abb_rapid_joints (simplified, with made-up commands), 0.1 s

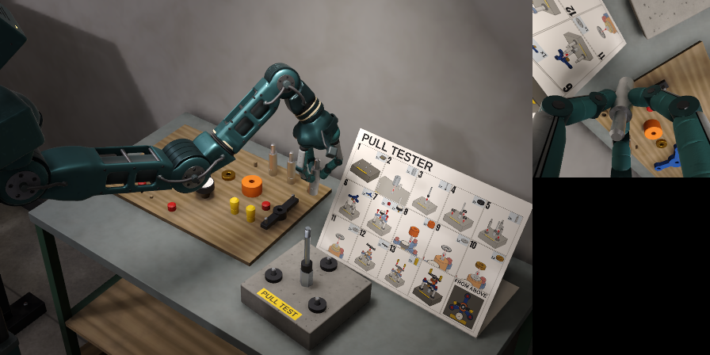R joints 24 65 63 -25 -93 -147, 625 -289 207, 4 -1 -100, -42 91 -2, 15, tips 0 -15 151, 15 8 152, -14 8 152. Torso joints 659. Base. Camera -554 -1064 1271, 63 49 -61, 61 -79 -1
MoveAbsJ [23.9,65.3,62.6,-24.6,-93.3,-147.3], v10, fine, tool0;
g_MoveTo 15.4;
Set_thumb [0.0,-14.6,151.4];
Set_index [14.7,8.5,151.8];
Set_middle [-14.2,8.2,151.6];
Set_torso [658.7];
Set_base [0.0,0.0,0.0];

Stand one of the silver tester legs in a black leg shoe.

MoveAbsJ [27.8,64.1,63.4,-27.1,-95.8,-145.1], v400, fine, tool0;
g_MoveTo 0.7;
Set_thumb [0.0,5.4,139.4];
Set_index [-11.8,-6.4,133.3];
Set_middle [12.1,-7.4,132.4];
Set_base [-0.2,0.0,0.0];
